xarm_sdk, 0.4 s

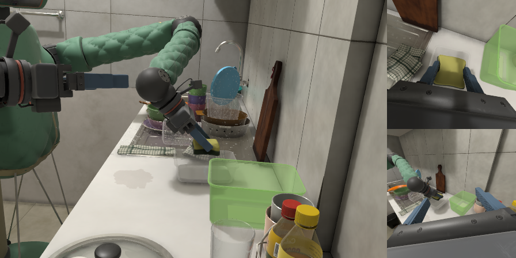R 502 -527 305, 76 64 -7, 64 -74 22, 110. L 691 -211 101, 70 7 -71, 10 -100 0, 58. Camera 663 -1113 423, -1 95 -31, 100 3 7
right.set_servo_cartesian([502.3, -527.2, 305.4, 108.0, -76.9, 112.5])
right.set_gripper_position(850)
left.set_servo_cartesian([691.0, -210.9, 100.6, -179.7, -44.7, 5.4])
left.set_gripper_position(449)

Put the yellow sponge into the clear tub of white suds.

right.set_servo_cartesian([502.4, -526.5, 305.7, 107.9, -76.8, 112.6])
left.set_servo_cartesian([691.4, -210.1, 78.9, -179.8, -44.8, 5.5])
left.set_gripper_position(441)
